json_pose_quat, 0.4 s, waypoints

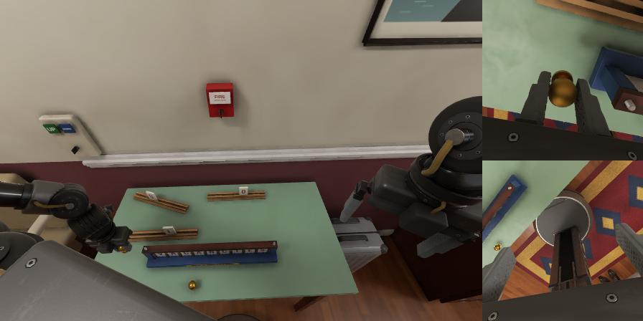R 363 -151 494, 0 0 -100, -18 -98 0, 110. L 237 510 113, 0 0 -100, 40 -92 0, 27. Head 20 45. Camera 146 28 813, 66 24 -71, 34 -94 0
{"right": {"position": [0.363, -0.151, 0.494], "rotation": [0.001, 0.996, -0.089, -0.001], "gripper": 0.110}, "left": {"position": [0.237, 0.510, 0.113], "rotation": [0.001, -0.979, -0.203, -0.002], "gripper": 0.027}, "head": [0.350, 0.785]}

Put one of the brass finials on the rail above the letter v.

{"right": {"position": [0.363, -0.151, 0.493], "rotation": [0.000, 0.996, -0.084, 0.000]}, "left": {"position": [0.260, 0.445, 0.168], "rotation": [0.001, -0.975, -0.221, 0.002], "gripper": 0.000}, "head": [0.345, 0.793]}
